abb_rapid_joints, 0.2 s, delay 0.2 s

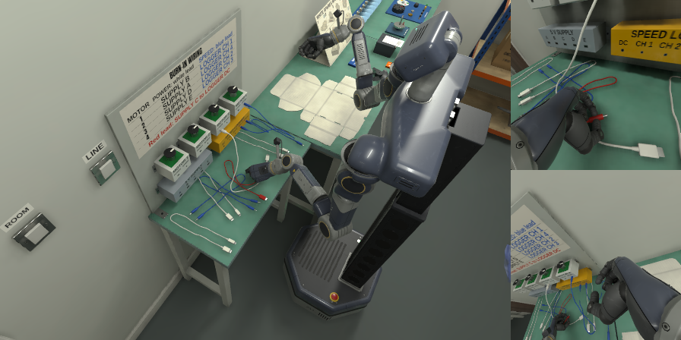R joints 53 44 -12 93 70 -104 41, 489 -324 372, 11 87 -48, 93 -26 -26, 6, tips 17 32 106, 18 63 108, 6 43 74, -10 40 66, -21 39 60. L joints 3 2 -36 84 -37 -58 102, 489 61 10, 35 -33 -88, -69 -73 0, 0, tips 18 -35 106, 20 -56 107, 6 -44 66, -10 -40 59, -21 -39 53. Torso joints 666. Base. Camera 69 819 1216, 28 -51 -81, -86 -51 2
T_ROB_R: MoveAbsJ [53.2,44.4,-11.7,93.2,69.6,-104.1,40.7], vmax, fine, tool0;
T_ROB_R: g_MoveTo 6.3;
T_ROB_R: Set_thumb [17.0,31.7,106.0];
T_ROB_R: Set_index [17.8,62.6,107.7];
T_ROB_R: Set_middle [6.5,43.4,73.7];
T_ROB_R: Set_ring [-9.8,39.9,66.1];
T_ROB_R: Set_little [-21.5,38.7,60.0];
T_ROB_L: MoveAbsJ [2.8,2.4,-36.0,84.2,-36.6,-57.8,101.9], vmax, fine, tool0;
T_ROB_L: g_MoveTo 0.0;
T_ROB_L: Set_thumb [17.7,-35.4,105.8];
T_ROB_L: Set_index [19.6,-55.7,107.5];
T_ROB_L: Set_middle [6.4,-43.7,66.3];
T_ROB_L: Set_ring [-9.5,-40.2,58.8];
T_ROB_L: Set_little [-21.0,-39.1,53.3];
Set_torso [665.6];
Set_base [0.0,0.0,0.0];

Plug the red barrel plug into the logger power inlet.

T_ROB_R: MoveAbsJ [53.2,44.4,-11.7,93.1,69.6,-104.0,40.6], vmax, fine, tool0;
T_ROB_R: g_MoveTo 6.8;
T_ROB_R: Set_thumb [17.1,31.6,106.0];
T_ROB_R: Set_index [18.1,63.0,108.5];
T_ROB_R: Set_middle [6.4,43.7,73.4];
T_ROB_R: Set_ring [-9.9,39.8,66.1];
T_ROB_R: Set_little [-21.3,38.6,60.0];
T_ROB_L: MoveAbsJ [-3.0,8.2,-38.7,87.8,-35.0,-72.8,109.9], vmax, fine, tool0;
T_ROB_L: Set_thumb [17.9,-41.6,103.0];
T_ROB_L: Set_index [19.7,-49.6,104.2];
T_ROB_L: Set_middle [6.5,-44.2,63.3];
T_ROB_L: Set_ring [-9.8,-41.5,56.8];
T_ROB_L: Set_little [-21.0,-40.1,51.7];
